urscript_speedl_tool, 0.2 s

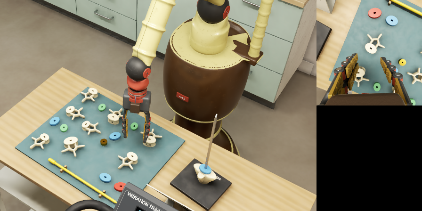R -16 1291 1115, -1 99 -16, -99 1 13, 58. Base. Camera 1417, 4 72 70, 100 -5 0

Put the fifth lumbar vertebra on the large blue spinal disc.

speedl(in_tool([-0.007, 0.240, 0.014, 0.13, -0.08, -0.54]), a=5)
rq_move(142)
set_base([0.000, 0.000, 0.00])
